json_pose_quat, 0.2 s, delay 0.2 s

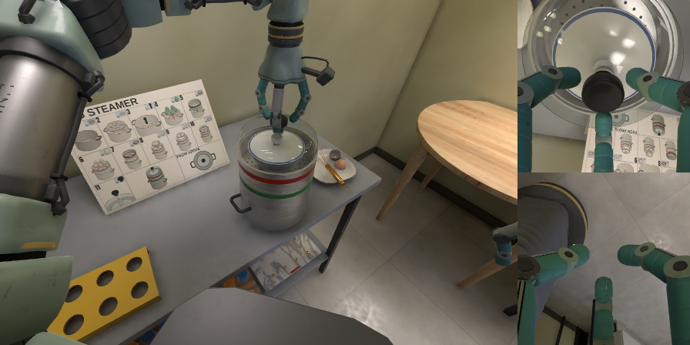R 350 -345 217, 0 0 -100, -36 -93 0, 30, tips 0 -23 146, 20 12 146, -20 12 146. L 543 80 306, -1 0 -100, -100 -2 1, 48, tips 0 31 146, 28 -16 147, -28 -16 147. Base. Head 14 44. Camera 106 18 569, 69 17 -70, 24 -97 0
{"right": {"position": [0.350, -0.345, 0.217], "rotation": [0.002, 0.983, -0.182, -0.001], "gripper": 0.030, "thumb": [0.000, -0.023, 0.146], "index": [0.020, 0.012, 0.146], "middle": [-0.020, 0.012, 0.146]}, "left": {"position": [0.543, 0.080, 0.306], "rotation": [0.002, 0.715, -0.699, -0.002], "gripper": 0.048, "thumb": [0.000, 0.031, 0.146], "index": [0.028, -0.016, 0.147], "middle": [-0.028, -0.016, 0.147]}, "base": [0.000, 0.000, 0.000], "head": [0.243, 0.769]}

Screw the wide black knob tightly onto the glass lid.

{"right": {"position": [0.350, -0.346, 0.217], "thumb": [0.000, -0.024, 0.146], "middle": [-0.020, 0.012, 0.147]}, "left": {"position": [0.543, 0.080, 0.308], "rotation": [0.002, 0.803, -0.596, -0.003], "index": [0.028, -0.016, 0.146]}}
